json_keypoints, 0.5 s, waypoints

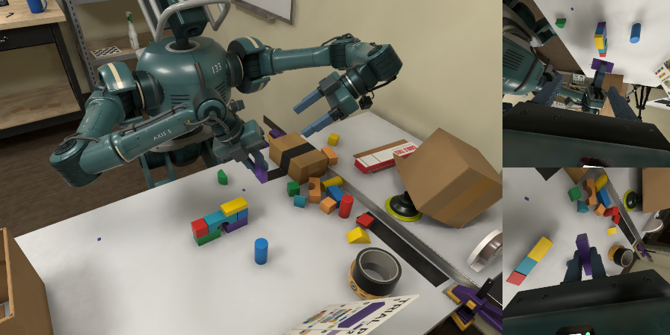R 457 1 225, 17 49 -85, 48 71 51, 16. L 465 116 327, -37 -66 -65, 90 -43 -8, 84. Base. Camera 999 -353 744, -67 41 -63, 52 85 0
{"right": {"points": [436.7, -58.4, 327.7, 448.5, -12.1, 216.2, 465.9, 13.6, 234.5]}, "left": {"points": [509.7, 195.5, 405.2, 511.9, 94.0, 322.7, 418.1, 138.5, 331.1]}, "base": [0.0, 0.0, 0.000]}

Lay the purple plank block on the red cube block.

{"right": {"points": [410.0, -30.0, 364.6, 426.7, 38.0, 266.7, 434.0, 51.6, 279.5]}, "left": {"points": [502.1, 180.0, 392.8, 506.1, 77.8, 311.2, 410.6, 117.9, 322.9]}, "base": [-0.5, 0.0, 0.000]}
